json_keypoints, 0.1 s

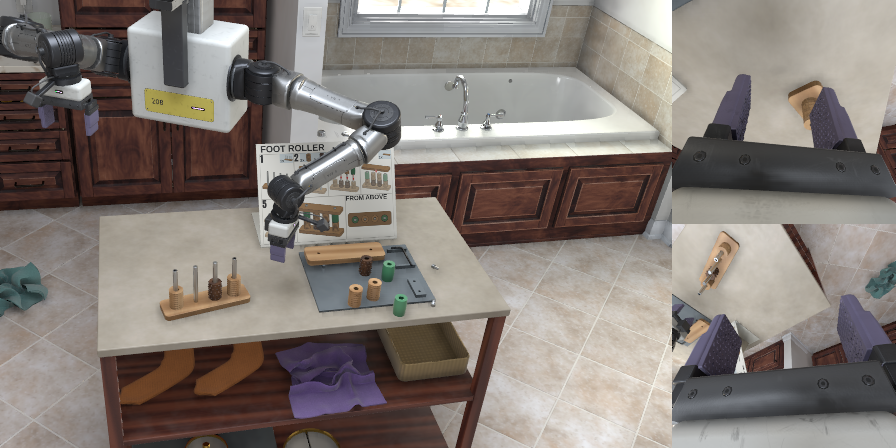R 590 -49 510, 0 0 -100, 0 -100 0, 94. L 388 401 138, 0 0 -100, 100 -8 0, 58. Base. Camera 1970 786 1281, -83 -13 -54, -21 97 9
{"right": {"points": [589.9, -48.8, 629.6, 589.9, 8.4, 509.7, 589.9, -105.6, 509.6]}, "left": {"points": [388.4, 401.5, 258.1, 427.2, 397.8, 138.0, 349.2, 404.1, 138.1]}, "base": [0.0, 0.0, 0.000]}

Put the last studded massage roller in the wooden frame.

{"right": {"points": [589.7, -48.7, 629.7, 589.7, 8.3, 509.7, 589.7, -105.7, 509.7]}, "left": {"points": [352.0, 452.8, 251.3, 390.6, 449.5, 131.2, 312.7, 455.7, 131.4]}, "base": [0.1, -0.1, 0.000]}
